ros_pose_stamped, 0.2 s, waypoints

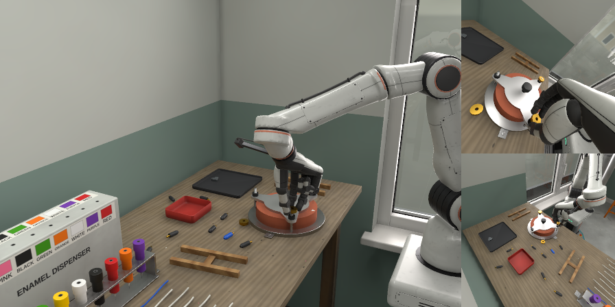R 473 157 97, 0 0 -100, -15 -99 0, 19, tips 23 47 176, 34 86 178, 8 88 177, -14 59 81, -31 59 73. Base. Camera 46 1217 648, 48 -81 -33, -86 -50 -1
pose: {position: {x: 0.4728, y: 0.1571, z: 0.0968}, orientation: {x: 0.997, y: -0.074, z: -0.002, w: 0.001}}
gripper: {position: 0.0191}
thumb: {thumb_x: 0.0226, thumb_y: 0.0467, thumb_z: 0.1765}
index: {index_x: 0.0340, index_y: 0.0858, index_z: 0.1778}
middle: {middle_x: 0.0081, middle_y: 0.0884, middle_z: 0.1774}
ring: {ring_x: -0.0141, ring_y: 0.0590, ring_z: 0.0807}
little: {little_x: -0.0308, little_y: 0.0588, little_z: 0.0729}
base: {forward: 0.0000, left: 0.0000, turn_left: 0.000}

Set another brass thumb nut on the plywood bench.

pose: {position: {x: 0.4711, y: 0.1570, z: 0.1089}, orientation: {x: 0.997, y: -0.073, z: 0.000, w: 0.001}}
gripper: {position: 0.0042}
thumb: {thumb_x: 0.0207, thumb_y: 0.0648, thumb_z: 0.1707}
index: {index_x: 0.0320, index_y: 0.0767, index_z: 0.1750}
middle: {middle_x: 0.0086, middle_y: 0.0818, middle_z: 0.1746}
ring: {ring_x: -0.0142, ring_y: 0.0602, ring_z: 0.0794}
little: {little_x: -0.0303, little_y: 0.0590, little_z: 0.0723}
base: {forward: -0.0001, left: -0.0002, turn_left: 0.000}
